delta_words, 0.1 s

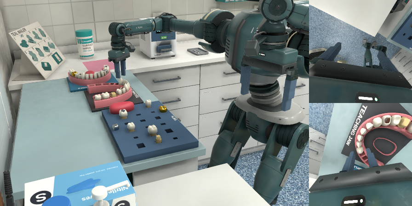R -174 434 1362, 0 100 -1, -47 -1 -88, 34. L 252 279 665, 0 100 0, -52 0 85, 110. Base. Camera 530, -1 40 92, 100 3 0

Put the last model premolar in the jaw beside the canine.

R right 14 up 9 near 23 cw 4 L right 0
